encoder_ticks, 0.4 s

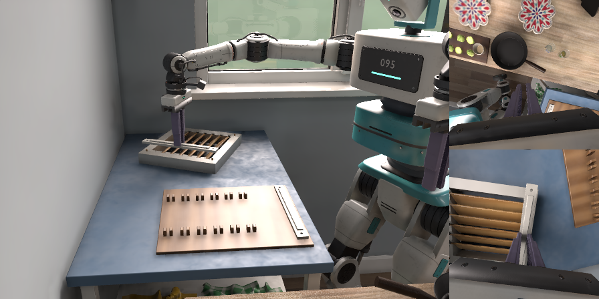R joints 94 43 -104 49 -80 84 -128, 589 -428 92, -1 1 -100, 74 68 0, 15. L joints 102 73 -80 119 104 -106 -42, 360 329 222, 0 0 -100, 100 -1 0, 13. Torso joints 341. Base. Camera 1040 758 572, -43 -82 -38, -89 46 0
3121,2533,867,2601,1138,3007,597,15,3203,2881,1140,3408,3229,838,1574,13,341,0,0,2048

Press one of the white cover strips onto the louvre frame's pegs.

3097,2526,867,2582,1135,2985,575,0,3203,2881,1139,3407,3229,838,1573,13,341,0,0,2048
